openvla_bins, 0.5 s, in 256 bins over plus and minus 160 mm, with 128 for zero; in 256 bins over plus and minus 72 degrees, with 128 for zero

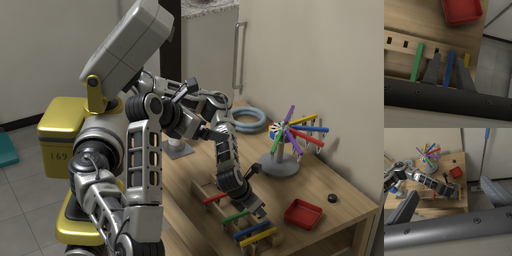R 33 -8 1256, 62 15 77, 64 47 -61, 110. L 205 252 1663, 48 52 71, 52 49 -71, 27. Base. Camera 1236, 1 -83 -55

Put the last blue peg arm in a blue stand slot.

128 128 128 128 128 128 255 125 140 124 127 129 128 62 128 128 128
